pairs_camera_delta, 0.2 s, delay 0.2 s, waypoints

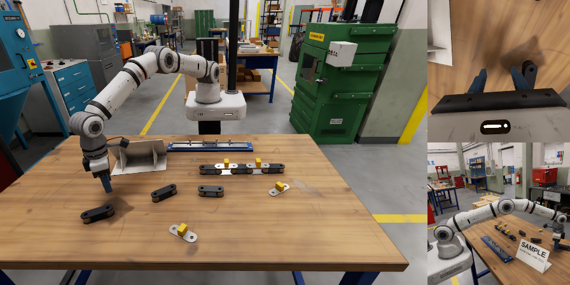R -364 141 729, 2 86 51, 45 45 -77, 52. Base. Camera 551, -1 -86 -51

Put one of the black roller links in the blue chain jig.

position x=+0 y=+4 z=+2 rotation rx=+0.0 ry=+0.0 rz=+0.1 | base forward=+0 left=+0 turn_left=+0.0
